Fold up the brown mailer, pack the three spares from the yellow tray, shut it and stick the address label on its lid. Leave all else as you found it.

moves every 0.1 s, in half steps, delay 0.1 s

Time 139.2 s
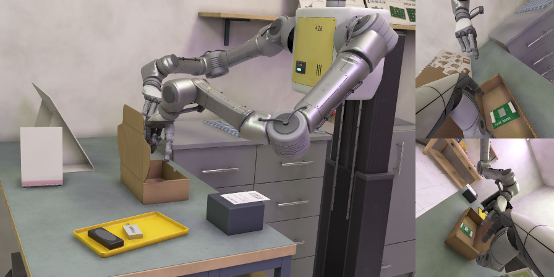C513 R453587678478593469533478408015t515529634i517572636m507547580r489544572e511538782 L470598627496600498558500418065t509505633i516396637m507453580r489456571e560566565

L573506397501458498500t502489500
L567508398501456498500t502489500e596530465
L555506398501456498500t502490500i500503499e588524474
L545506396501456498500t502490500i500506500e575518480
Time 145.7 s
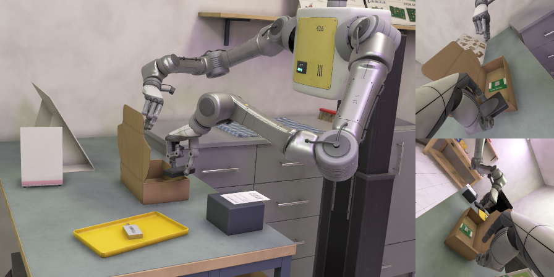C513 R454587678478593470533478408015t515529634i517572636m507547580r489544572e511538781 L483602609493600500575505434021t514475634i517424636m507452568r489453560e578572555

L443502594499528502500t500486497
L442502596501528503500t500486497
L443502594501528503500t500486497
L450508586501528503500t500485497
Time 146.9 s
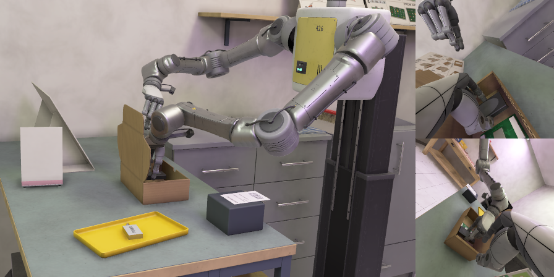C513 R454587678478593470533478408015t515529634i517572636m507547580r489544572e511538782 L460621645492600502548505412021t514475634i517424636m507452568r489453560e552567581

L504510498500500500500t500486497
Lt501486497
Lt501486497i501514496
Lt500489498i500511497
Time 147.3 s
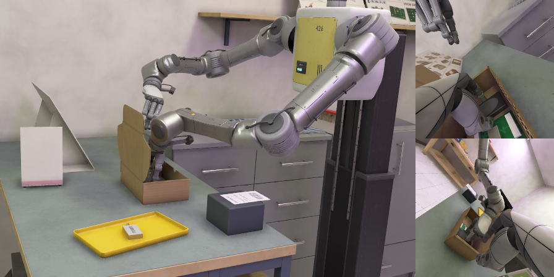C513 R454587678478593470533478408015t515529634i517572636m507547580r489544572e511538782 L460624645492600502548505412021t514475634i517424636m507452568r489453560e552567582

Lt500496499i500504499
Lt500501500i501500500
Li501500500
Lt500501500i501500500
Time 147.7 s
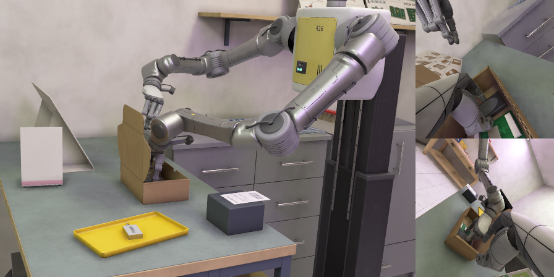C513 R454587678478593470533478408015t515529634i517572636m507547580r489544572e511538781 L460624645492600502548505412022t514475634i517422636m507452568r489453560e552567582

Lt500502500i500499500
Lt499504500i500498500
Li500497500
Lt499504500i500498500
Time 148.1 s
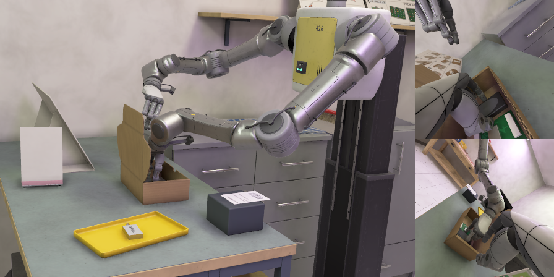C513 R454587678478593470533478408015t515529634i517572636m507547580r489544572e511538781 L460624645492600502548505412025t514477634i517420636m507452568r489453560e552567582

Lt499504500
L503492499
L505464496i500501500
L507428493t500500501i499500500m500500501r500501501
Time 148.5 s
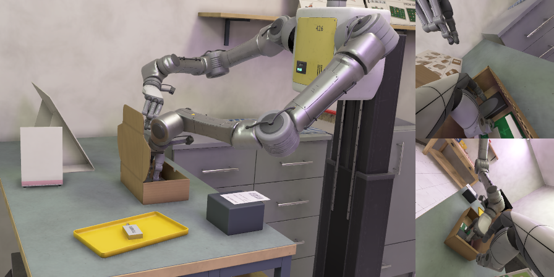C513 R454587678478593470533478408015t515529634i517572636m507547580r489544572e511538781 L460624645492600502548505412029t514480633i517419636m507452568r489453560e552567582

L513408482t500498501m500501506r500502505
L520406470500498500500m500501509r500502508
L533420450500492500500t500499500
L544440431501482498500m500500507r500501506e542508443
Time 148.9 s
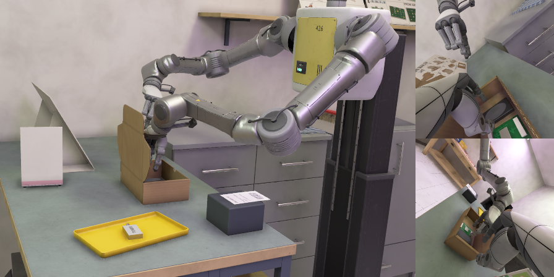C513 R454587678478593470533478408015t515529634i517572636m507547580r489544572e511538781 L462608642492600502548505413027t514480634i516419636m507453573r489455565e553564574

L560468410502474497500r500501504e567522440
L568488396502470497500
L572500387501468498500
L573504385499466497500
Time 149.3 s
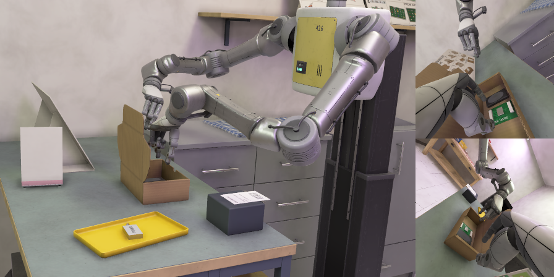C513 R454587678478593470533478408015t515529634i517572636m507547580r489544572e511538782 L473600624492600501562506422027t514480634i516419636m507453580r489456571e566568561

L572504387499466497500
L567504386502466497500
L547504385502464497500
L523504385500460496500
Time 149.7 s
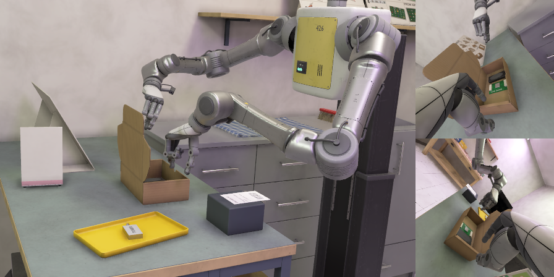C513 R454587678478593470533478408015t515529634i517572636m507547580r489544572e511538782 L487601601493600500579506439027t514480634i516419636m507453580r489456571e587572550

L491506384499450497500
L465506385499442497500
L446506385502438497500
L436504386501438498500
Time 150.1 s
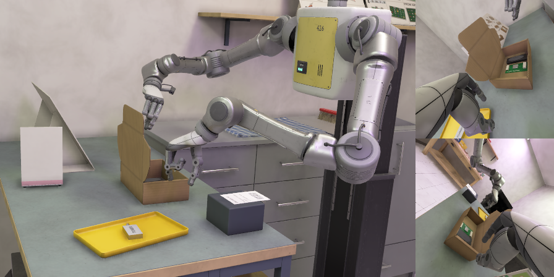C513 R454587678478593470533478408015t515529634i517572636m507547580r489544572e511538781 L486602577495600500595504470027t514480634i516419636m507453580r489456571e595572547

L432504386499438497500
L432504386499436497500
L433504384498436499500
L436504393498440499500
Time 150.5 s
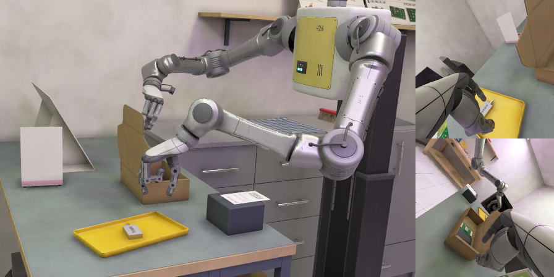C513 R454587678478593470533478408015t515529634i517572636m507547580r489544572e511538781 L472603553499600501599501514027t514480634i516419636m507453580r489456571e584571551

L461502434497462501500
L487500476
L502498497
hold
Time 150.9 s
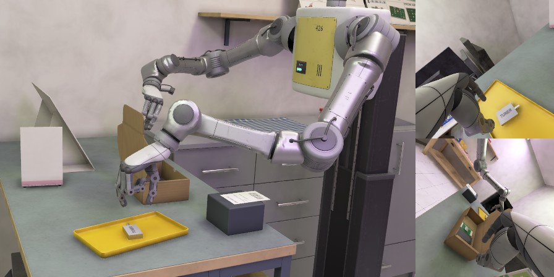C513 R453587678478593470533478408015t515529634i517572636m507547580r489544572e511538782 L463604539499600500591500541027t514480634i516419636m507453580r489456571e575569554

L501504503
L493534515498498499500
L488562528499498497500
L489572529
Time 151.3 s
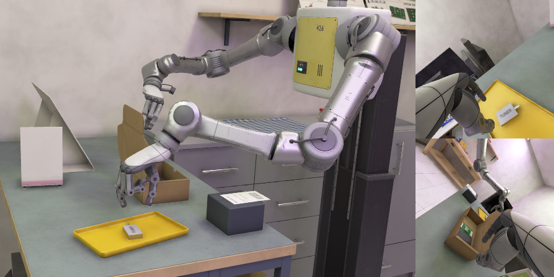C513 R454587678478593470533478408015t515529634i517572636m507547580r489544572e511538782 L462609541500600499591501541027t514480634i516419636m507453580r489456571e573570558

L496566518
L500556507
L504546500
L504526498
